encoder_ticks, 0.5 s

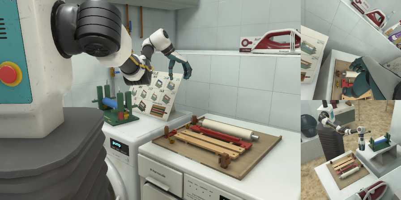R joints 60 9 53 -29 -94 55, 631 -409 1127, -1 -1 -100, 36 -93 0, 60, tips 15 9 125, 21 84 126, 4 85 126, -13 85 122, -28 87 109. Torso joints 443. Base. Camera -500 -327 1306, 96 6 -26, 5 -100 -2
2732,2146,2655,1723,974,2672,60,15,9,125,21,84,126,4,85,126,-13,85,122,-28,87,109,443,0,0,2048

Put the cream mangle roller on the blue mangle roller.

2578,2260,2797,1866,1053,2579,60,15,9,125,21,85,126,4,85,126,-13,85,122,-28,87,109,443,0,0,2048
